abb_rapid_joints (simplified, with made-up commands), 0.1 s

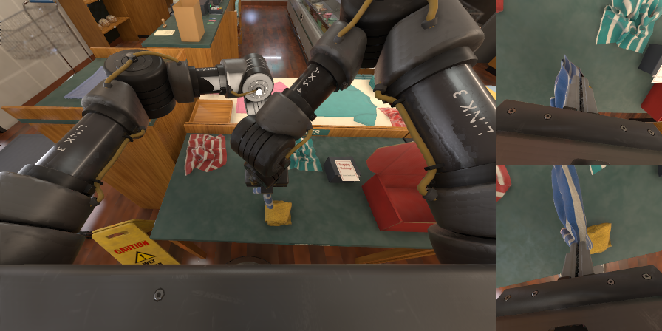R joints 115 -9 -117 131 -68 -8 47, 383 -56 1030, 31 -10 -95, -4 -99 9, 2. L joints 94 -3 -97 77 -73 4 -11, 532 -63 1029, 6 -18 -98, -5 -98 18, 2. Torso joints 817. Base. Head 0 54. Camera 115 5 1503, 59 0 -81, 0 -100 0
T_ROB_R: MoveAbsJ [114.5,-8.6,-116.6,131.2,-68.4,-8.5,46.8], v10, fine, tool0;
T_ROB_R: g_MoveTo 2.0;
T_ROB_L: MoveAbsJ [94.2,-3.5,-96.8,77.2,-73.2,3.9,-10.8], v10, fine, tool0;
T_ROB_L: g_MoveTo 2.3;
Set_torso [817.1];
Set_base [0.0,0.0,0.0];
Set_head [0.0,54.4];

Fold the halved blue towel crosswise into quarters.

T_ROB_R: MoveAbsJ [109.6,-3.9,-120.4,120.0,-67.0,-10.1,32.0], v500, fine, tool0;
T_ROB_R: g_MoveTo 0.0;
T_ROB_L: MoveAbsJ [94.4,-8.9,-106.1,58.2,-66.5,13.0,-22.0], v800, fine, tool0;
T_ROB_L: g_MoveTo 0.0;
Set_base [-0.1,0.0,0.0];
Set_head [-0.1,54.4];
